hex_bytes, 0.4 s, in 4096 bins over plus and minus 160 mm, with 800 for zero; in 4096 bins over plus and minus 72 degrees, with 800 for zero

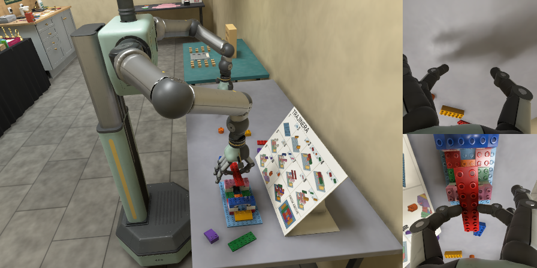R 94 708 745, 0 100 0, -99 0 -12, 25, tips 0 -22 129, 23 78 145, 0 20 130, -23 77 145. L 103 738 1389, 0 100 1, 89 0 46, 76, tips 0 48 145, 23 -102 129, 0 -46 146, -23 -101 131. Base. Camera 1558, -3 57 82, 100 6 0

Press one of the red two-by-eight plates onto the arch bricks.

A7B6AE87A7FB802839EBE8008008008007F28018008008008008008007FB800800800800800655800800800800800800800800800800800800800800800
